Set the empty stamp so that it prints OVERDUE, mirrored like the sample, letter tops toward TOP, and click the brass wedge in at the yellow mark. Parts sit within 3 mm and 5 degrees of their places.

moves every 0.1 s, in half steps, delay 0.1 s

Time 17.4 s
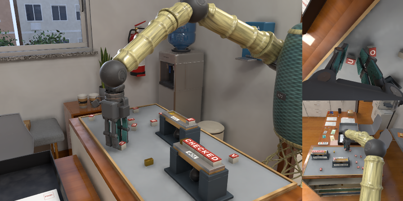C518 R470601457500600500558500582037e545493536

hold
hold
R500500500
hold
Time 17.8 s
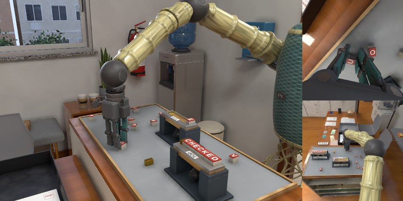C518 R470601457500600501558500582025e545493536

hold
R506480501e503490511
R517458502500504500500e511472517
R548444507500512500500
R580442507500520500500
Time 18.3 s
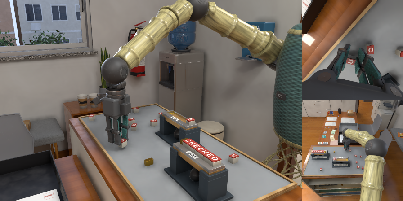C518 R473595458500600500560500580025e548486539

R598446510500524500500
R602450512498526499500e558412523
R602452512499526497500e558420523
R602454512501526498500e561424516
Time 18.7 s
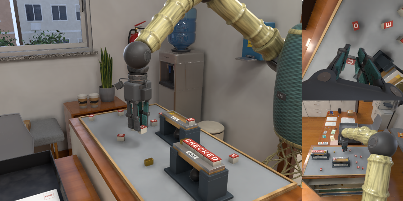C518 R494584460499600499573501568025e561466543

R604454511501526498500
R604454511501526498500
R596458511501524498500e567438510
R585468510501520498500
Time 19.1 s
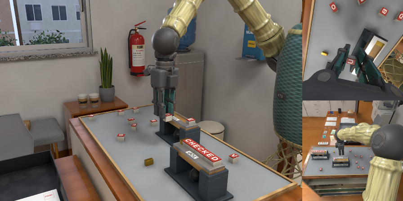C518 R516574463499600500585501553025e577450545

R560484506499514497500
R535500502499508497500
R513516500501504498500
R503524499
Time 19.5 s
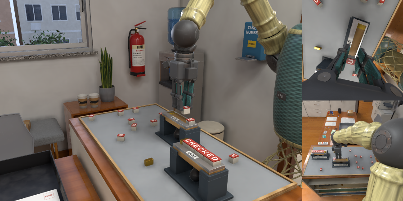C518 R527572464500600500589501545025e583446545

R501522498
R500514500
R499510502
hold
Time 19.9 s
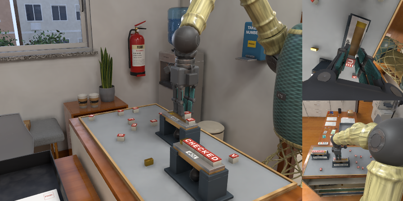C518 R527576464500600500589500545025e582447543

R500502500
hold
hold
R501504498
R502510496498502499500
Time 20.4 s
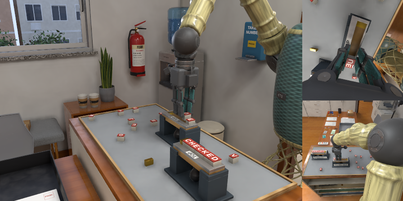C518 R527577464500600500589500545025e581447543

R504512497
R504512497500500500500
R503510495e493508496
R504510493
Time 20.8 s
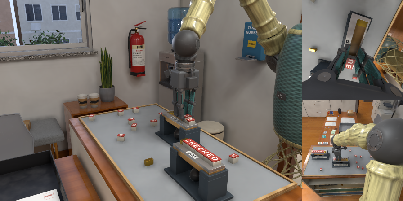C518 R528579463500600500590500544025e581448542

R502506496
R501504498
R501504498
hold
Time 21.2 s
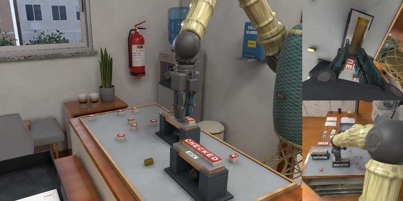C518 R528580462500600500590500544025e580449542

hold
R501504498500500500512
hold
hold
hold
